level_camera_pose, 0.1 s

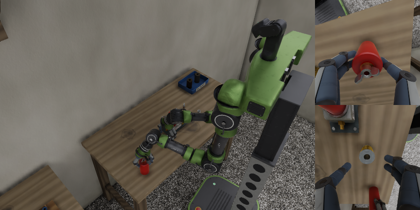R 36 1366 1097, 0 100 0, 77 0 -63, 77, tips 0 -48 146, 12 47 146, -12 47 147. L -107 1397 904, 0 100 0, -91 0 -41, 49, tips 0 34 145, 12 -33 146, -12 -32 146. Base. Camera 2304, -1 70 71, 100 2 0
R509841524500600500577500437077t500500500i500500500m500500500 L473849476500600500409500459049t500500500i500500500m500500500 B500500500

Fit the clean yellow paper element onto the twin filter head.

R509843525500600500577500437075t500504500i500496500m500496500 L473849476500600500409500459034t500480496i500517496m500519495
